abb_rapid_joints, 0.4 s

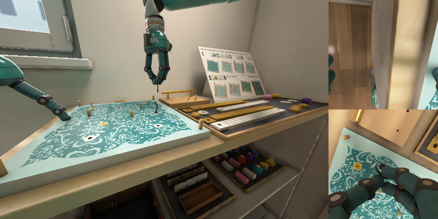R joints 126 63 -85 90 -75 89 24, 561 -168 909, 0 -1 -100, -87 -50 0, 0, tips 0 -8 145, 12 6 147, -12 4 146. L joints 95 69 -59 109 -89 84 -28, 504 168 817, 2 -16 -99, 2 -99 16, 126, tips 0 76 145, 12 -74 147, -12 -74 147. Torso joints 357. Base. Head -23 17. Camera 176 -36 923, 88 -37 -29, -39 -92 0
T_ROB_R: MoveAbsJ [126.3,62.9,-85.5,90.0,-75.2,88.6,24.0], vmax, fine, tool0;
T_ROB_R: g_MoveTo 0.0;
T_ROB_R: Set_thumb [0.0,-7.8,145.1];
T_ROB_R: Set_index [11.5,5.7,146.7];
T_ROB_R: Set_middle [-11.5,4.2,145.5];
T_ROB_L: MoveAbsJ [95.0,68.8,-59.2,108.7,-88.7,84.1,-27.7], vmax, fine, tool0;
T_ROB_L: g_MoveTo 126.1;
T_ROB_L: Set_thumb [0.0,75.9,144.8];
T_ROB_L: Set_index [11.5,-74.1,146.5];
T_ROB_L: Set_middle [-11.5,-74.1,146.5];
Set_torso [356.5];
Set_base [0.0,0.0,0.0];
Set_head [-22.8,17.2];

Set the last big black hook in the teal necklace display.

T_ROB_R: MoveAbsJ [128.9,49.1,-85.6,83.1,-74.2,87.8,21.9], vmax, fine, tool0;
T_ROB_R: Set_thumb [0.0,-5.9,144.5];
T_ROB_R: Set_index [11.5,2.2,145.3];
T_ROB_R: Set_middle [-11.5,3.9,145.4];
T_ROB_L: MoveAbsJ [95.9,66.8,-61.4,107.9,-90.8,86.5,-26.0], vmax, fine, tool0;
T_ROB_L: g_MoveTo 117.4;
T_ROB_L: Set_thumb [0.0,60.8,150.8];
Set_torso [354.8];
Set_base [0.0,0.1,0.0];
Set_head [-22.7,17.2];
